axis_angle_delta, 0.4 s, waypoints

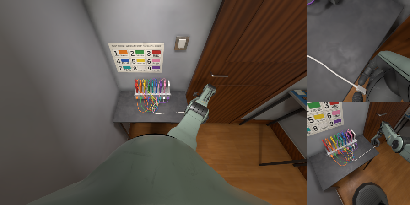R 556 -323 770, -70 18 -69, 72 15 -68, 8, tips 22 37 129, 24 76 131, 8 53 89, -13 48 80. Base. Camera 102 1 1574, 58 1 -82, 2 -100 0

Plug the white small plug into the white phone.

position: 0.0 0.0 0.0; rotation: 0.32 0.93 0.16 0.1; gripper: 0.0; thumb: 0.0 0.5 0.0; index: 0.1 -0.6 0.0; middle: 0.0 0.0 -0.1; ring: 0.0 0.0 0.0
base: 0.0 0.0 0.0
